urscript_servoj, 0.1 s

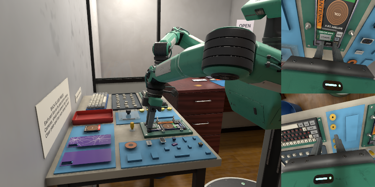R joints 132 51 -123 124 -68 78 -118, 459 -236 117, 0 0 -100, -2 100 0, 36. L joints 109 15 -110 101 94 -75 85, 562 -2 32, 18 6 -98, -2 100 5, 25. Torso joints 464. Base. Camera 692 735 377, -12 -95 -27, -99 13 -1
servoj([2.3086, 0.8942, -2.1393, 2.1622, -1.1811, 1.3674, -2.0633]) # right
rq_move(171) # right
servoj([1.8974, 0.2583, -1.9153, 1.7588, 1.6481, -1.3010, 1.4767]) # left
rq_move(196) # left
set_torso([0.464])
set_base([0.000, 0.000, 0.0000])

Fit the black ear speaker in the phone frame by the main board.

servoj([1.8977, 0.2590, -1.9154, 1.7598, 1.6485, -1.3013, 1.4768]) # left
set_base([0.000, 0.000, -0.0001])
